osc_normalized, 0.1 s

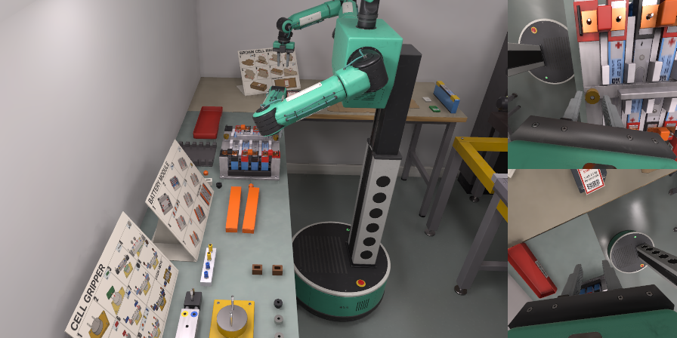R 354 -505 350, -1 0 -100, -98 21 1, 37. L 389 -67 148, 0 0 -100, 97 -24 0, 37. Base. Camera 446 1632 1056, 2 -84 -55, -100 -4 1

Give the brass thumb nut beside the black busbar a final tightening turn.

[0.000, 0.000, 0.000, 0.000, 0.000, 0.000, 0.33, 0.070, -0.001, 0.107, 0.000, 0.000, 0.097, 0.32, 0.000, 0.000, 0.000]
